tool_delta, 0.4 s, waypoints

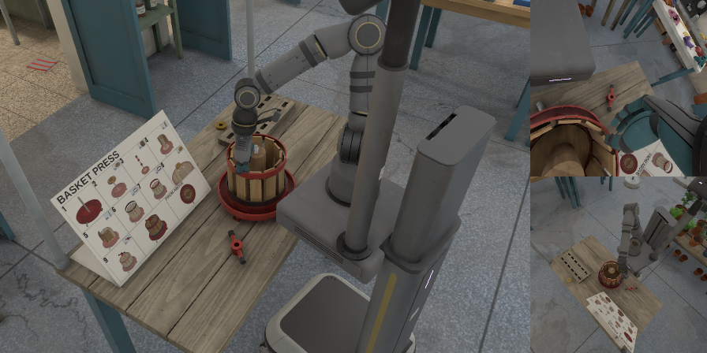R -53 893 952, 5 92 38, -27 38 -89, 14, tips 13 26 104, 18 53 105, 3 53 105. Base. Camera 1108, 0 70 71, 100 0 0

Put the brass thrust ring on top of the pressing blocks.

R493488501499503509504t500498500i500502500m500502500 B500500500
